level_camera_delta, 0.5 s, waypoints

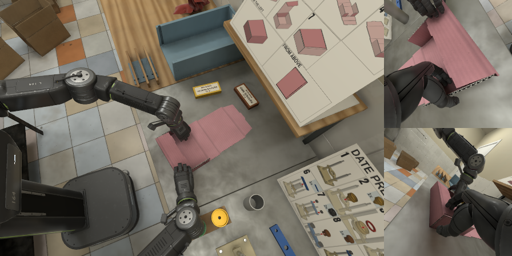R -62 766 139, -7 92 38, -17 -38 91, 48, tips 12 10 104, 18 70 105, 4 72 105, -10 69 102, -23 70 92. L -83 801 328, -25 89 37, -65 -44 62, 32, tips 12 -12 105, 17 -55 104, 3 -58 103, -11 -56 102, -23 -59 92. Base. Camera 1641, -2 92 40, 100 2 0

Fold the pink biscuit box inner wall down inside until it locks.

R483503512502546512495t500500500i499497500m499493500r500500500l500500500 L498508503501500501504t501499500i500494501m500496501r500500500l500500500 B500500499
